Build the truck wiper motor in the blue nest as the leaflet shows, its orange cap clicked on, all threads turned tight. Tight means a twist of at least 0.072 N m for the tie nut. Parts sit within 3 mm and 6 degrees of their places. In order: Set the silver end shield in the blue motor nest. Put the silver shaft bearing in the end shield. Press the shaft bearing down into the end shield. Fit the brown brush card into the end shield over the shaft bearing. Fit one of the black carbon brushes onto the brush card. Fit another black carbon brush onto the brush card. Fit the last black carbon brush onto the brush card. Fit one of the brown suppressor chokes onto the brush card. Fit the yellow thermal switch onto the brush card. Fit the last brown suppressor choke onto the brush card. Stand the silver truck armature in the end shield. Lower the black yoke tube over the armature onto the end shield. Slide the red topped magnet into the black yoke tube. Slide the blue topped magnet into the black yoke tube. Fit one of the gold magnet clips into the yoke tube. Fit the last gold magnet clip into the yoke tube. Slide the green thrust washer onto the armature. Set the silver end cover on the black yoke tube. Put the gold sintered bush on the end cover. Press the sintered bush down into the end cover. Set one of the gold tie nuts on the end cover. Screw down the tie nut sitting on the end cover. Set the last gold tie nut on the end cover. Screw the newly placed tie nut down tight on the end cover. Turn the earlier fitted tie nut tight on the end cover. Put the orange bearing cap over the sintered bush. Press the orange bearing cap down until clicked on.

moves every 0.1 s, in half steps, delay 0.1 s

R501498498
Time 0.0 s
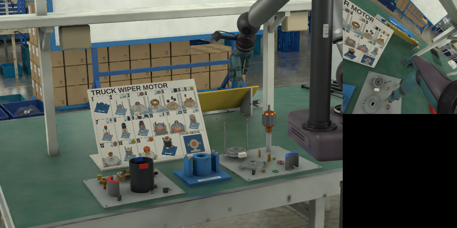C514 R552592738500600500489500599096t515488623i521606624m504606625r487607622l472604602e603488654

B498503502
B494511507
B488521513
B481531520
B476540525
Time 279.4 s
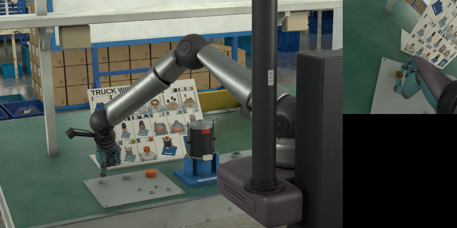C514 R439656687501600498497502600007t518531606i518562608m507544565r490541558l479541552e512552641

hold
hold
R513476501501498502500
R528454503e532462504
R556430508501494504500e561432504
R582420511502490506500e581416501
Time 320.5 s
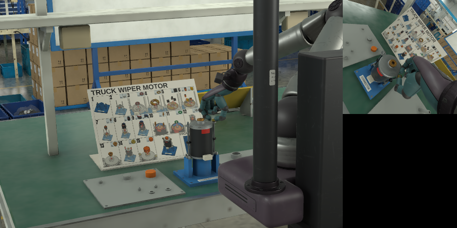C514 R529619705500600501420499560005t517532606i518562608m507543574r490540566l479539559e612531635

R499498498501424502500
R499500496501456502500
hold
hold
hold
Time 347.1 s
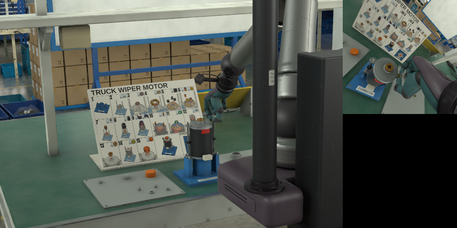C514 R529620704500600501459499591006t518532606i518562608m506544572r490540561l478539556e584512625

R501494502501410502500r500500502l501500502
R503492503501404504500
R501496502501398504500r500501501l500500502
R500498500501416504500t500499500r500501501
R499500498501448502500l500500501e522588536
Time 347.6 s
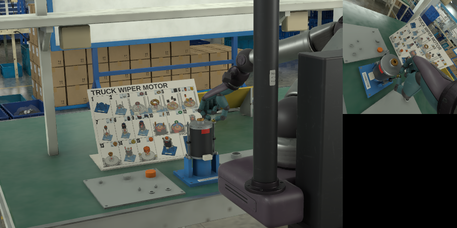C514 R529619705499600501410499544006t518532606i518562608m506544574r490540565l479539559e621546641

R499500496500476500500
hold
hold
hold
Rt500505500i500495500
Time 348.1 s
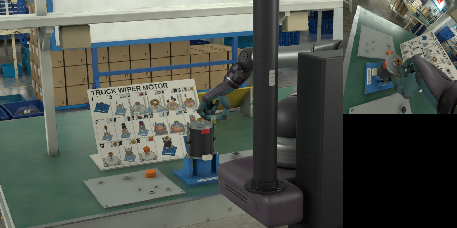C514 R529619705498600500402498521007t518532606i518562608m506544574r490540566l478539560e624557645

R499502496
Ri501495500
R499502498500506500500
R501502498500538500500t501507495i502490494m500500499r500500499l500500499
R501502498502570499500t503518487i504482486m500500497r500500497l501500497
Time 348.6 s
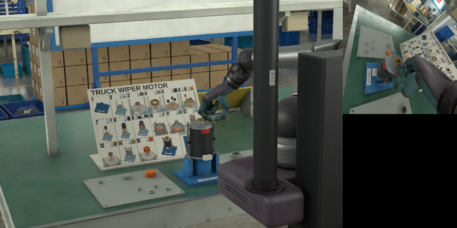C514 R529619705498600500403498524000t517536607i519557608m506544574r490540566l478539559e624557645

R503502495501590498500t504525481i505476480
R500502494500594500500t502522485i505478483m500500497r500500497l501501497
R500502494500588500500t502522485i505477484m500500497r500500497e349334437
R500502494500578500500t502521486i505478485m500500497r500500497l500500498
R500502494502572499500t501519488i504480486m500500497r500500497l500500498
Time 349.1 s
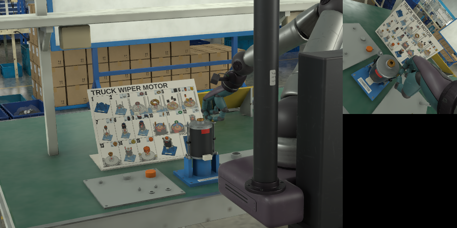C514 R530620705499600501437499578000t519537606i519557608m507544569r490540561l479540555e607526633

R500502494502572499500t501517489i504481488m500500497l500500498e326420445
R500502494502572499500t501515491i504483489m500500497r500501497l500501498
R500500494500574500500t500514492i503484490m500500497l500501498
R500500494500582500500
R501500496501594498500t500513493i503485491m500501498r499501499l500501499e429502505
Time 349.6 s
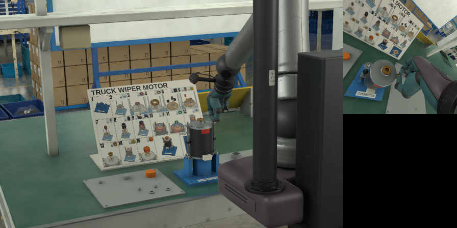C514 R530620704499600501488499599000t519537606i519557608m507544564r491541557l479541552e573509622

R498500494501602498500
R498500494501602498500t500511494i502487493
R498500494502576499500t500505498i501494497
R499498496500538500500t500499500i500501500m500499501r501499500l500499500
R499498498500480500500t500497500i499503500
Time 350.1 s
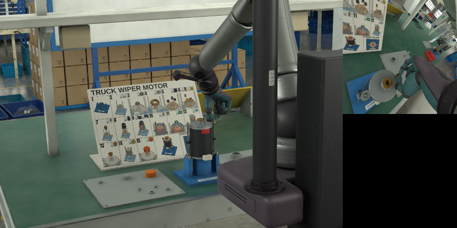C514 R530619704501600502554498584000t518536606i519557608m507545563r490542556l478542551e560511625

R502496499499426498500t501495500i500504499
R504496499499400498500i500503500
R504494499500398500500t500499500i500502500m500500503r500499502l501499502e560486478
R502498499501404502500i499501500m500500506r499501505l501499505
R500498500501412502500t499500501m500499507r499500505
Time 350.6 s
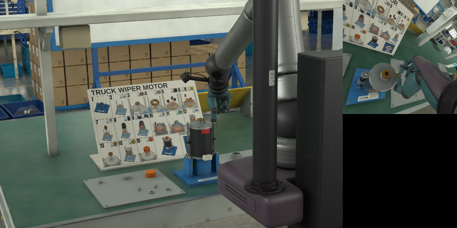C514 R530619704501600501501499600005t519532606i519561608m507544566r491540558l478540553e566508621

R501500502501420502500m500500506l500499503
R501498502501424502500m500500504r500500502l500500502e655554545
R501498502501420502500r500500502l500500502
R501494502501414502500m500500502r500500502
R501492504501410504500r500500502l500500502
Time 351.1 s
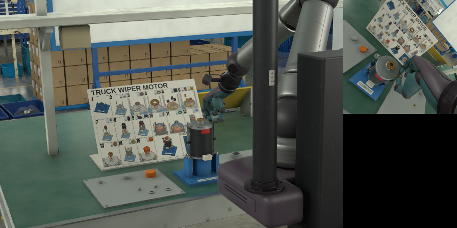C514 R529620704500600501441500581006t518532607i518562608m507543573r490540563l478540558e594516628

R503494503501402504500r500500502e655696570
R502498501501396502500t500502500i500497500r500500502l501499501
R501500498501418502500t500505500i501495500
R497502497501454502500i501495500
Ri500499500
